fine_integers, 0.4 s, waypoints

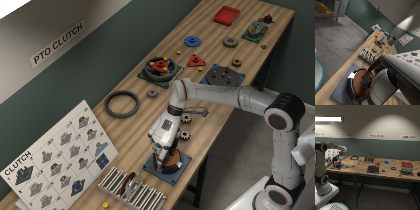R 473 227 69, 0 2 -100, -33 94 2, 68, tips 21 5 176, 21 126 178, 9 63 94, -14 59 84, -30 58 76. Base. Camera -159 778 1275, 53 -42 -73, -62 -78 0
47279,22666,6905,-5301,30883,329,6779,2074,545,17629,2133,12612,17780,874,6295,9399,-1436,5872,8420,-3049,5777,7608,0,0,0

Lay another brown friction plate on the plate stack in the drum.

47132,22839,6464,-4954,31193,497,5266,2063,1146,17647,2166,12015,17775,872,6297,9389,-1471,5915,8386,-2975,5766,7598,-2,-11,0
